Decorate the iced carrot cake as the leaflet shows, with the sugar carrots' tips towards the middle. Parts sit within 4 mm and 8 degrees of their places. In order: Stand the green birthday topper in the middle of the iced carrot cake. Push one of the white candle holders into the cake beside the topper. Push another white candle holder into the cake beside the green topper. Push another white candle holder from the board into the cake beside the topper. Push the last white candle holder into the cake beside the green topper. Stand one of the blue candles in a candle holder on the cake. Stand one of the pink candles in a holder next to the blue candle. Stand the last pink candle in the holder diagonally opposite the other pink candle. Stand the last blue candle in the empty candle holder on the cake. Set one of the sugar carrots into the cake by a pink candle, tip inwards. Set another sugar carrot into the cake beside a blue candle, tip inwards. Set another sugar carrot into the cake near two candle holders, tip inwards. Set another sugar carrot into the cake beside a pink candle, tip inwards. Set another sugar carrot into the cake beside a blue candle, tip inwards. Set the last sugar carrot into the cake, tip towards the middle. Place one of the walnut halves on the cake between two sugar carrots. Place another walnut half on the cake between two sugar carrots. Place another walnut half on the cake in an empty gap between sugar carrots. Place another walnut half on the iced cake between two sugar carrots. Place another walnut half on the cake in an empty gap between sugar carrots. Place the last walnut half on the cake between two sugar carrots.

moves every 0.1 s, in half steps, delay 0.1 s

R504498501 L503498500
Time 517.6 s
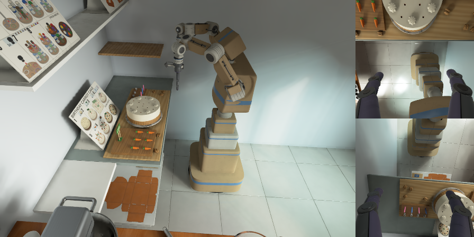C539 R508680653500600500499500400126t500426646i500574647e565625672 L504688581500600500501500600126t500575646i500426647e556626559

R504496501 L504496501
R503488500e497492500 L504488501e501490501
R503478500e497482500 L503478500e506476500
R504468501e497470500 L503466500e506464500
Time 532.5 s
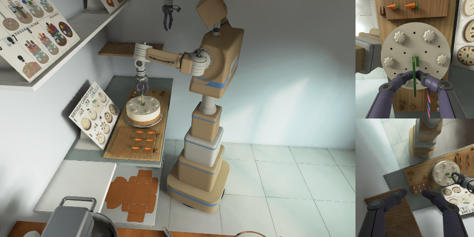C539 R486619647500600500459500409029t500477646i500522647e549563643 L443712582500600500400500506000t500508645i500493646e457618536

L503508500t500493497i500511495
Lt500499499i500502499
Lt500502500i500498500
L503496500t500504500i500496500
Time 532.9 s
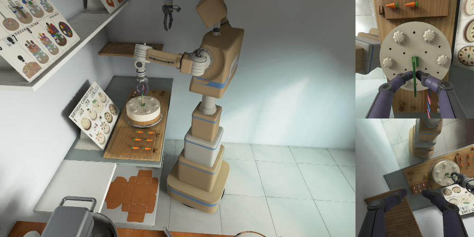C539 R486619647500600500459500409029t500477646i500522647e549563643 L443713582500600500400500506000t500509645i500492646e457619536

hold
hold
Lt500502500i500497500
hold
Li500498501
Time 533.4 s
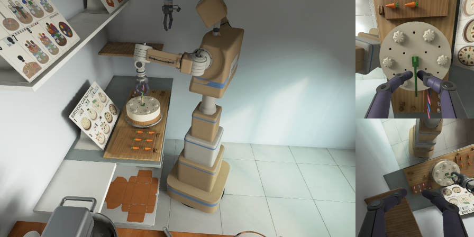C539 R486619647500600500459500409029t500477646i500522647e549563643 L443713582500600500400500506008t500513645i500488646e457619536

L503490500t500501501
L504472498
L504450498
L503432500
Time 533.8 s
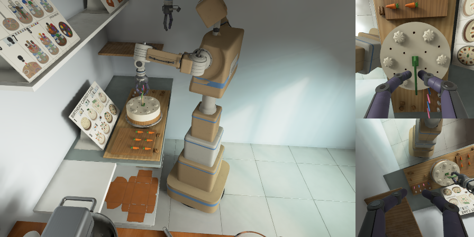C539 R486619647500600500459500409029t500477646i500522647e549563643 L443711582500600500400500506012t500514646i500486647e457618536

L503428500e508452500
L506438500e511450503
L504456501e510464504
L503478500
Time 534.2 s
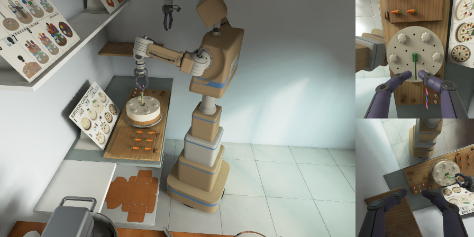C539 R486619647500600500459500409029t500477646i500522647e549563644 L443698582500600500400500506012t500515646i500486647e458609534

hold
hold
hold
hold
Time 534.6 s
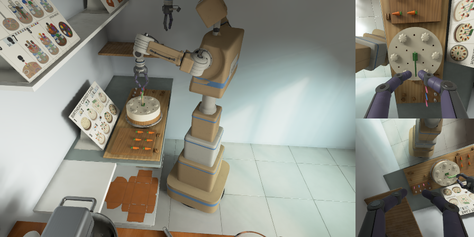C539 R486619647500600500459500409029t500477646i500522647e549563643 L443696582500600500400500506012t500515646i500486647e459607534

hold
B500500504
B500500512
B500500523
B500500534
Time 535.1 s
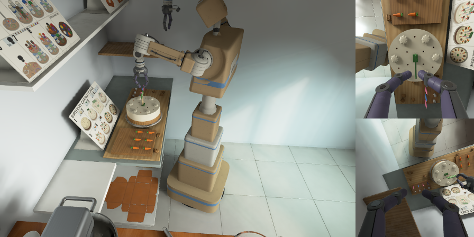C539 R484619645500600500462500408029t500477646i500522647e547563643 L443696579500600500400500503012t500515646i500486647e461607531

B501501544
B501501553
B500501562
B500501568
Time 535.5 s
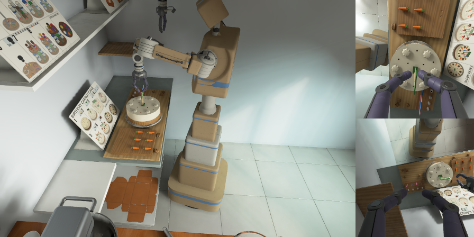C539 R476619635500600500474500404029t500477646i500522647e540563641 L444696564500600500400500491012t500515646i500486647e466607521

L506496500 B501501574
B501500578
B500501583
B500501584
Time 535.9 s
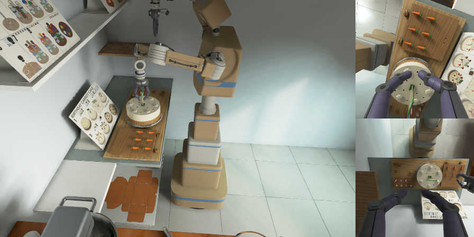C539 R466619615500600500495500400029t500477646i500522647e528563635 L450696539500600500405500469012t500515646i500486647e480607502

B501501584
B501501583
B500501581
B500501576
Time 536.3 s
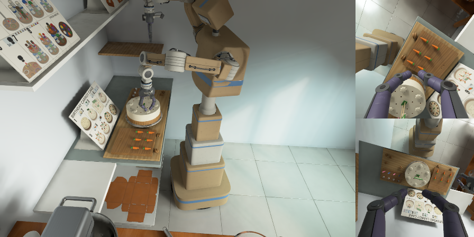C539 R460619591500600500519500402029t500477646i500522647e515563625 L462696513500600500415500448012t500515646i500486647e500607485

B501501570
B501500565
B500500557
B500501547
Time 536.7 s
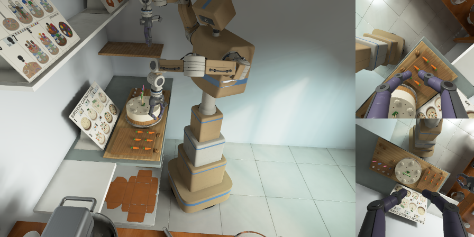C539 R459619568500600500539500408029t500477646i500522647e505563613 L478696493500600500428500431012t500515646i500486647e525607473

B500501536
B500500526
B500500516
hold
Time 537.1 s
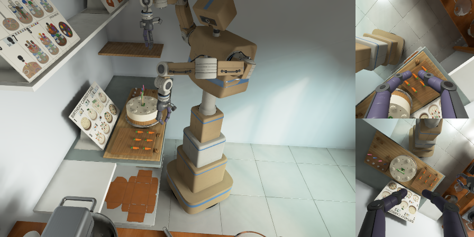C539 R461619560500600500547500412029t500477646i500522647e503563608 L486696487500600500434500425012t500515646i500486647e533607470

hold
hold
hold
R500498511500502500500
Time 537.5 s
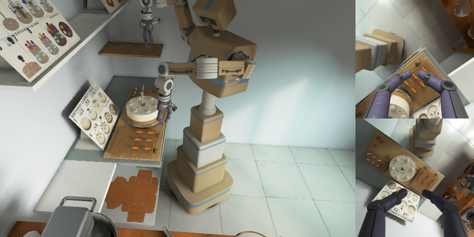C539 R461619560500600500547500412029t500477646i500522647e502563608 L486696487500600500434500425012t500515646i500486647e534607470

R495504523499508501500
R484530543497514503500
R476560563497520506500
R471580580499526507500
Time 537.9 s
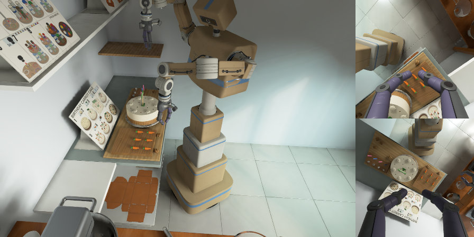C539 R458623565498600499541500409029t500477646i500522647e499561613 L486696486500600500434500425012t500515646i500486647e534607470

R468586586499528507500
R469588584499528507500
R469588581499528507500
R471592583499528507500e428554575
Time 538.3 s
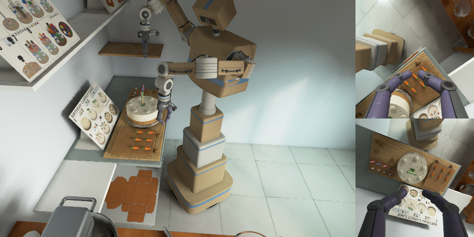C539 R451641582493600498522500402029t500477646i500522647e483565633 L486695487500600500434500425012t500515646i500486647e534607470

R471592583499528507500e434560569
R469590581500528508500
R468590583500530508500
R469590581500530508500
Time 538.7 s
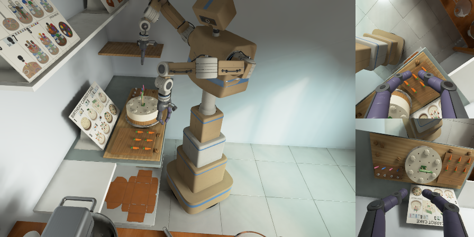C539 R443664602487599500499500400029t500477646i500522647e469579652 L486695487500600500434500425012t500515646i500486647e534607470

R469588579500528508500
R469592581502528510500e467570546
R469590581503528508500
R469590581503530508500e474580544
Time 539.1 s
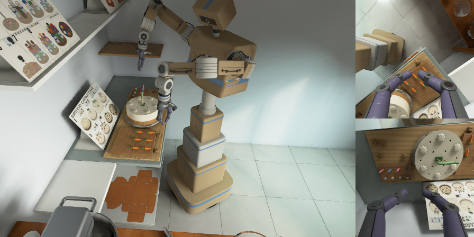C539 R437680616483598503481499402029t500477646i500522647e464588660 L486695487500600500434500425012t500515646i500486647e534607470

R468590580503530508500e480582544
R468588580503528508500e487584543
R468588580503528508500e494580538
R468588580504528510500e498580534
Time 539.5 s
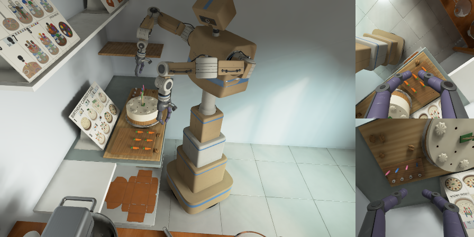C539 R430700633480598508462500408029t500477646i500522647e461605670 L486695487500600500434500425012t500515646i500486647e534607470

R468592580504528510500e502586532
R468590580504528510500e503580525
R467588581504528507500e505564515
R467590581504528507500e501552501
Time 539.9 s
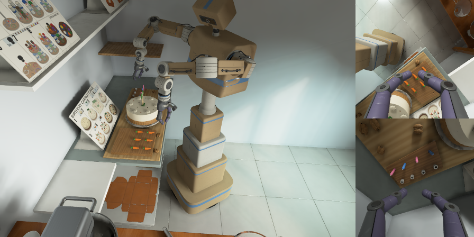C539 R423719650477596516443501418029t500477646i500522647e462621678 L486695487500600500434500425012t500515646i500486647e534606470

R466588576503528508500e500554497
R469580567503526508500e495550487
R473574560504522507500
R484556537503512506500
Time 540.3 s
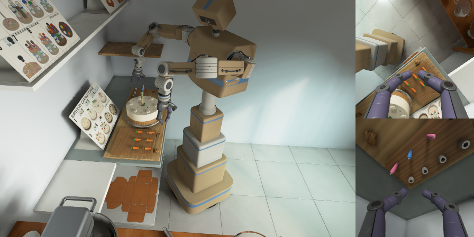C539 R417737666478595524428501430029t500477646i500522647e462632678 L486695487500600500434500425012t500515646i500486647e534607470

R492540514500504503500
R499520501
hold
hold
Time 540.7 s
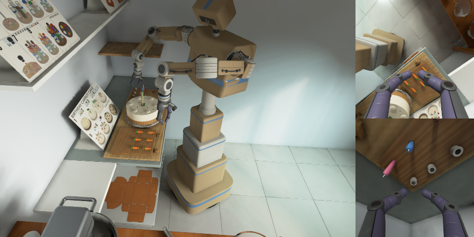C539 R415745670478594525426500433029t500477646i500522647e461638674 L486695487500600500434500425012t500515646i500486647e534607470

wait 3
R503494497
R504494493
R504494493
hold
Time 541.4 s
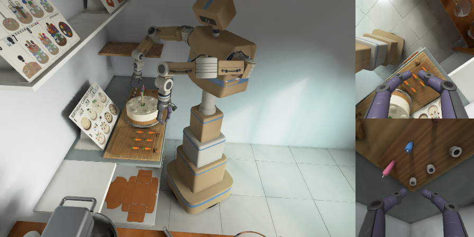C539 R415745669477594525426500433029t500477646i500522647e460638674 L486695487500600500434500425012t500515646i500486647e534607470

hold
hold
R503514508501502501500t500502499i500497499
R505534513t500505499i500493498
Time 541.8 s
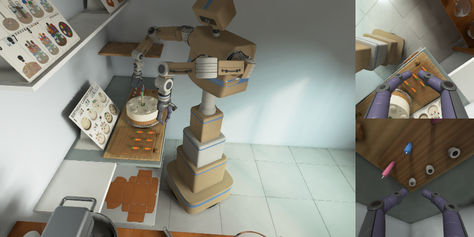C539 R415745669477594525426500433029t500477646i500522647e460638674 L486695487500600500434500425012t500515646i500486647e534607470

R504542510t500502499i500497499
R504538504t500504499i500495499
R504522498t500501500i500500501
R504506498t500503499i500496499
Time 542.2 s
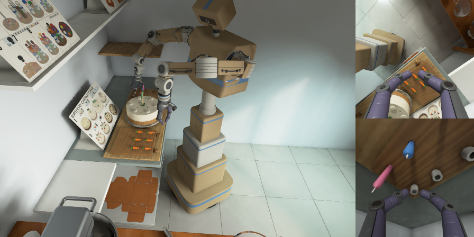C539 R415754671477594526425500434020t500481645i500517645e460643671 L486695487500600500434500425012t500515646i500486647e534607470

Rt500499500i500499500
Rt500502501i500497501
hold
Rt500503501i500497501
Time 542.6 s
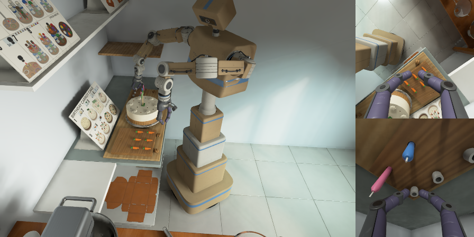C539 R415754671477594526425500434017t500482645i500515646e460644671 L486695487500600500434500425012t500515646i500486647e534607470

Rt500504500i500495500
Rt500502500i500497499
Rt500503498i500494497
hold
Rt500505498i500493497
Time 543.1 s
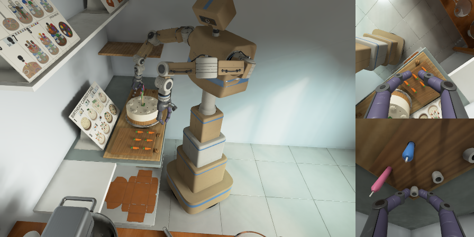C539 R415754671477594526425500434013t500484646i500513646e460644671 L486695487500600500434500425012t500515646i500486647e534607470

Rt500506499i500494499
hold
hold
R503474500
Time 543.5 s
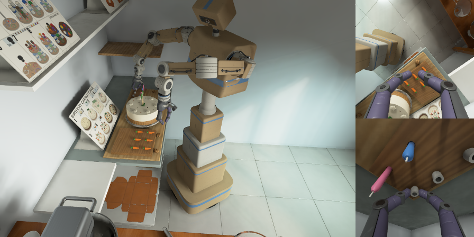C539 R415754671477594526425500434013t500485646i500514647e460644671 L486695487500600500434500425012t500515646i500486647e534607470

R504452496t500503499
R511434480i500494498
R520424456500498500500
R530414431500494500500t500503499i500495498e491454497
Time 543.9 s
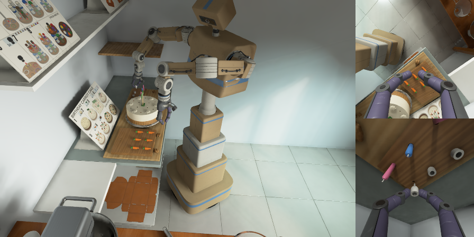C539 R416745668477594526425500433013t500485646i500514647e461639674 L486695487500600500434500425012t500515646i500486647e534607470

R535406414500494500500t500502499e485456483
R537402406501494499500
R539402404501494499500i500496498
R539402404501494499500e470444441 Le496500504
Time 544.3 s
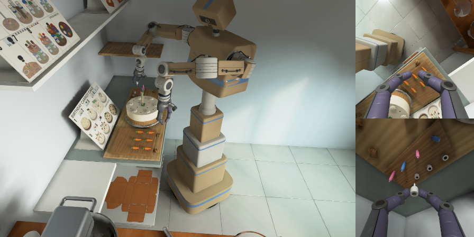C539 R423724648475594524429499430013t500484646i500513647e458629672 L486696487500600500434500425012t500515646i500486647e534607470

R539402404501494499500i500497499e470418424
R539400404501494499500e475400407
R542402404503494497500e486400401
R543408400503494497500e499402394
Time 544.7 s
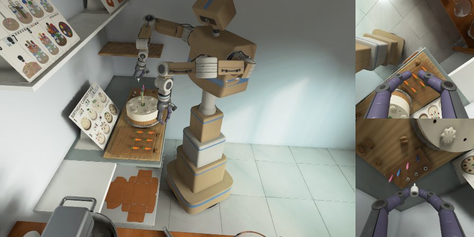C539 R429707631474594522432498426014t500484646i500514647e454616661 L486695487500600500434500425012t500515646i500486647e534607470

R544422396501494499500e510414388
R548444383501494499500e513438379
R552470376500494497500e520458369
R555486367500494497500e526474362
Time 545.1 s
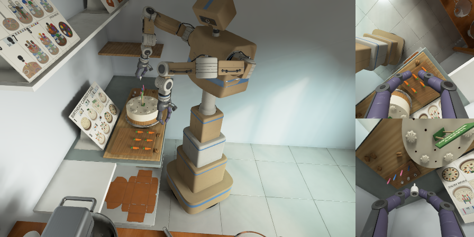C539 R439693605473594522436500423014t500484646i500514647e456596633 L486695487500600500434500425012t500515646i500486647e534607470

R551496371500494500500e529496371
R551512377500492500500e531518380
R548532386499492499500e531536389
R535570420499492499500e518560415
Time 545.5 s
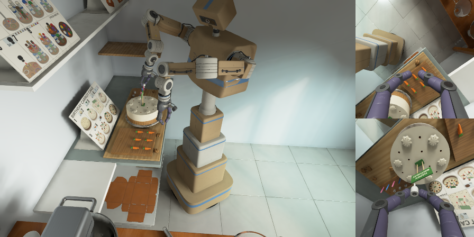C539 R448694582472594521440500420014t500484646i500514647e461596613 L486696487500600500434500425012t500515646i500486647e534606470

R519606457497492500500e500590442
R507624487497492500500
R501612501497492500500
R500584506
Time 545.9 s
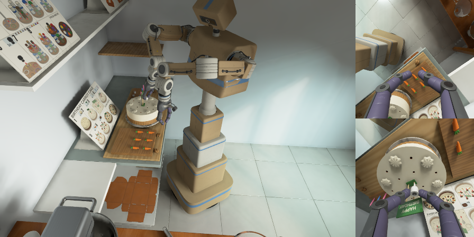C539 R451716573472594520444501417014t500484646i500514647e463612598 L486696486500600500434500425012t500515646i500486647e534606470

R500556506e493560502
R502526504e494540506
hold
R502500504
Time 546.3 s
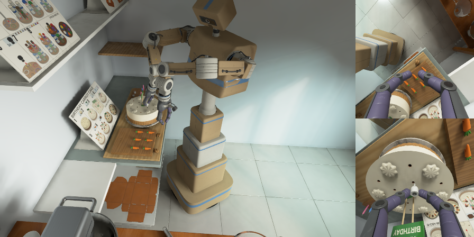C539 R451726573472594519445500417014t500484646i500514647e462624598 L486696487500600500434500425012t500515646i500486647e534606470

R500498503
hold
R500500506
R500504508
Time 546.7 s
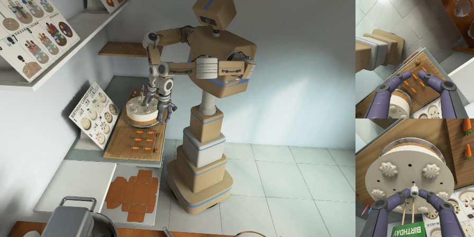C539 R451726573471594519445500416014t500484646i500514647e462624598 L486695487500600500434500425012t500515646i500486647e534607470

R499506510
R500506508
R500506506
R502508504
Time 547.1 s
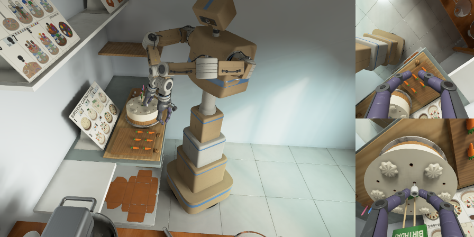C539 R450728575471594519445500417014t500484646i500514647e461625599 L486696487500600500434500425012t500515646i500486647e534607470

R503508503
R503508503
R501508501
R501508501
